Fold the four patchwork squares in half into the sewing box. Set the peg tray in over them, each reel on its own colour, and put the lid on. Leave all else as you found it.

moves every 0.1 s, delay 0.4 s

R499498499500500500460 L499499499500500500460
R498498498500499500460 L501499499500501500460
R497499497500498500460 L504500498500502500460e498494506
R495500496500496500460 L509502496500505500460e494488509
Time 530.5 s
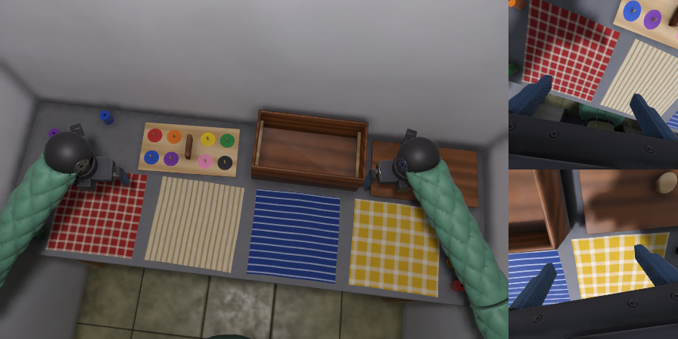C572 R591786332500600500600500502110e641750217 L407768327500600500600500502110e333761237

R493501495500494500474 L514504495500507500466e493485511
R491502492500491500500 L521507495500511499500e493482515
R489503490500488500500 L527509494500514499500e493478519
R487505489500487500500 L531509492501516500500e495475524
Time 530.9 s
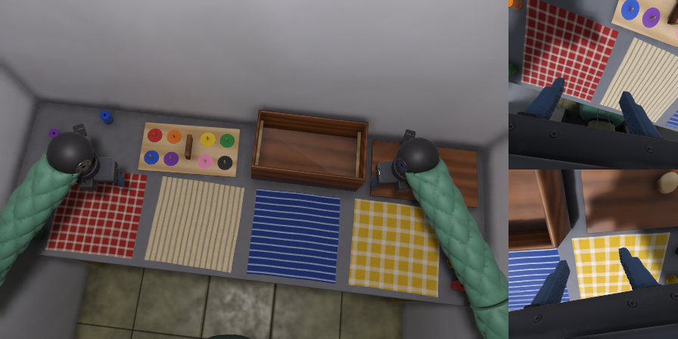C572 R591786332500600500600500504070e641750217 L408769327500600500600500500067e332760237

R501496503500504500500 L500503499499501499500
hold
L501501499500500500500
hold
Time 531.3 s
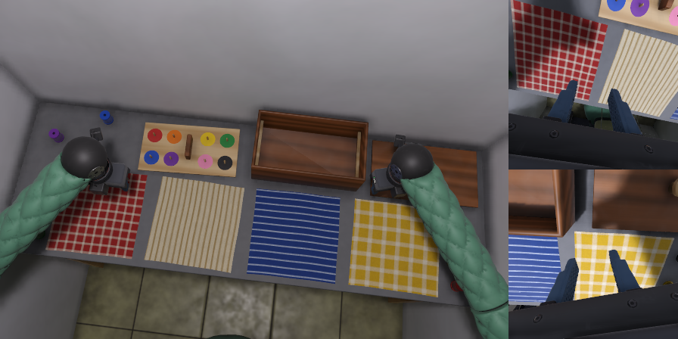C572 R587788329500600500598500519044e641750216 L414770325500600500599500490044e329754241

hold
hold
L502501499500502500500
L509505499500505500500
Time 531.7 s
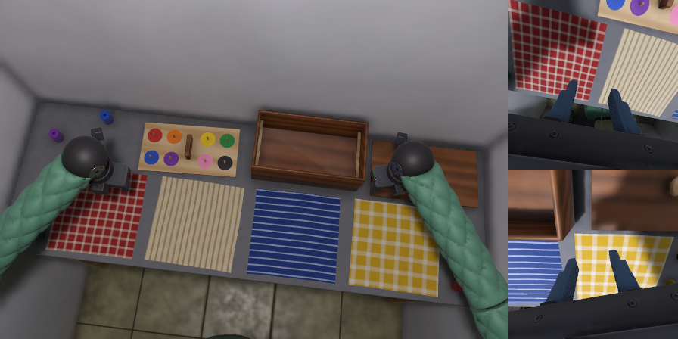C572 R588787330500600499599500513044e641750217 L415772326500600499599500489044e329755241

L517509499499508499500
L525513499499512499500e520512510
R499498499 L532517498499516499500e526515511
L540521497499520499500e531517513
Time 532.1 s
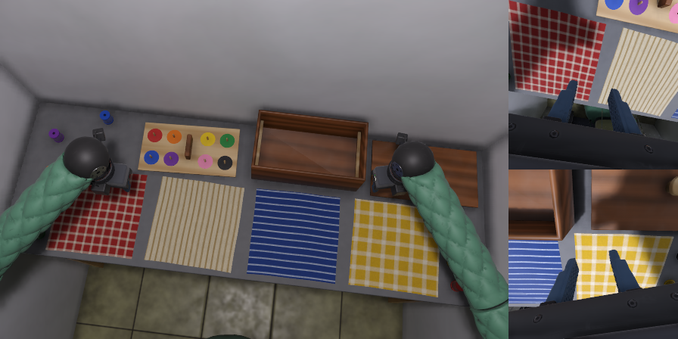C572 R588787330500600499599500513044e641750217 L416772325500600499599500487044e330755241

L546523496500523499500e535517515
L552524493500526499500e538518516
L558524491500528499500e543518516
L560523490500529499500e545517516
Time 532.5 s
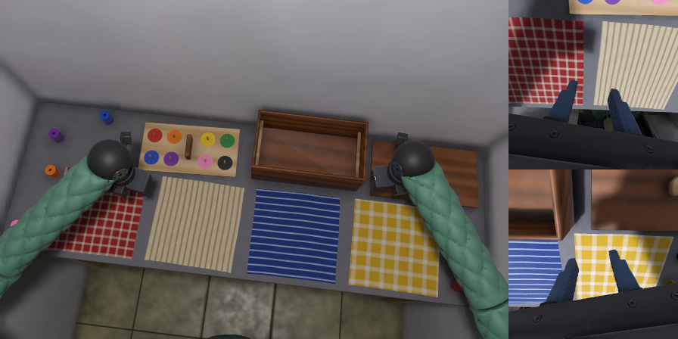C572 R588787330500600499599500513044e641750217 L428779325501600497595498468044e336759244

L564522487500530498500e548517515
L563520485500530499500e548516514
L563518483501530499500e548513512
L562516481502530499500e547511511
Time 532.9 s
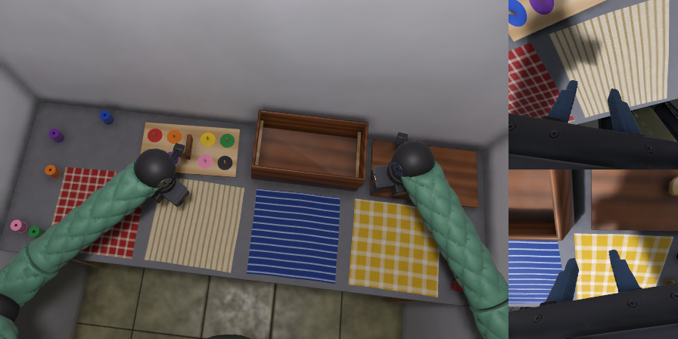C572 R588787330500600499599500513044e641750217 L451790323501600496575497434044e351766250

L558513481502528499500e545510509
L551510482502525499500e541508508
L545507483501522499500e537506507
L539506484501519499500e533504505
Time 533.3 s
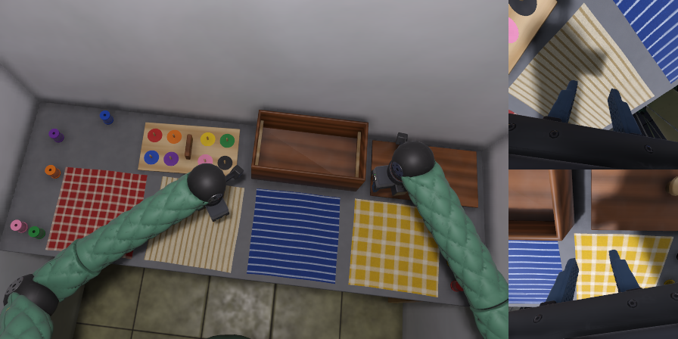C572 R588787330500600499599500513044e641750217 L478799317500600496540497408044e370773255

L530504487501515500500e527503504
L522502490502512500500e520501503
L513500493501507499500e513501503
L505499496500503499500e507500502
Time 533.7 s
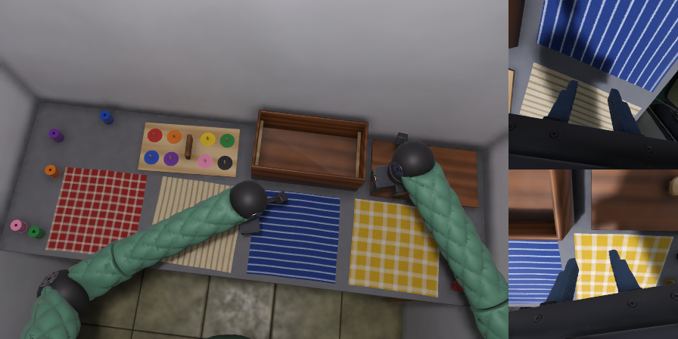C572 R588787330500600499599500513044e641750217 L500803310500600498505498400044e387777258

hold
hold
hold
hold
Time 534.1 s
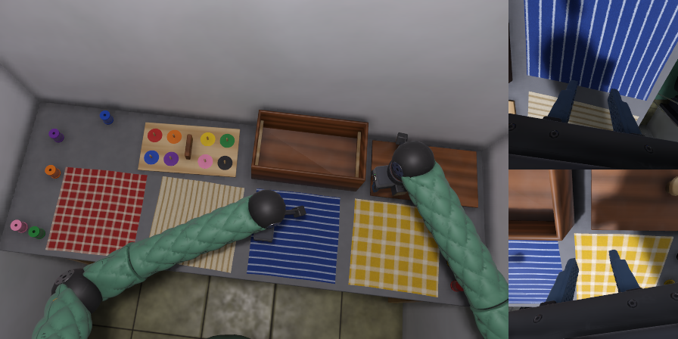C572 R588787330500600499599500513044e641750217 L509805307500600500490500401044e395778259

hold
L499498499
L498497498
hold
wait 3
